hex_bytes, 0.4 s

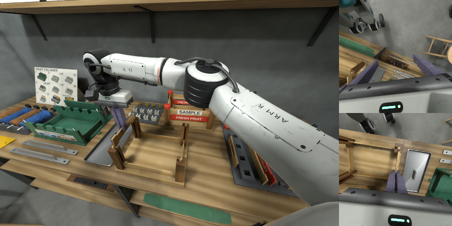R -198 337 350, 1 100 0, -98 1 20, 5. L -463 229 77, 0 100 0, -94 0 -34, 128. Base. Camera 526, 0 60 80, 100 0 0

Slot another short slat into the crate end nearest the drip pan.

8028059E2800800800FFF800800800800800800000800800800
